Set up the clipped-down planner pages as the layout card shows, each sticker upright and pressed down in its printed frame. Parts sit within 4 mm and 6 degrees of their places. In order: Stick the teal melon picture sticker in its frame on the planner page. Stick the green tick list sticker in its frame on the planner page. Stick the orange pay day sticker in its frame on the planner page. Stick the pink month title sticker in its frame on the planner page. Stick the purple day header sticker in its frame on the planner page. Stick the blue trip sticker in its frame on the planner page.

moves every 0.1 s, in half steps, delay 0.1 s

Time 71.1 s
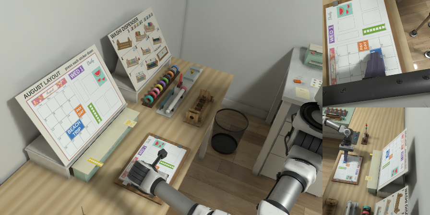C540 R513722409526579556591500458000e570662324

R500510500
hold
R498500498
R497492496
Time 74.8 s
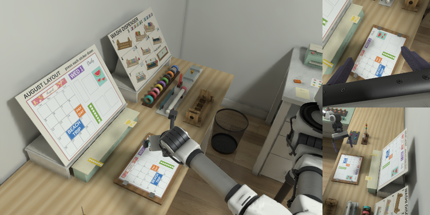C540 R514683416487574566598500520110e586639314

hold
hold
hold
hold
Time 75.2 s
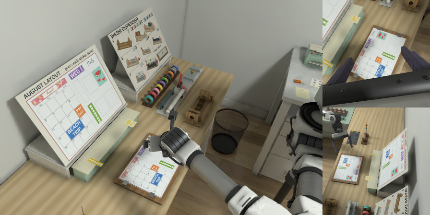C540 R514683416487574566598500520110e586639314

hold
hold
hold
hold
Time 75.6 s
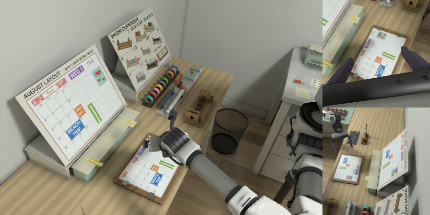C540 R514683416487574566598500520110e586639314

done
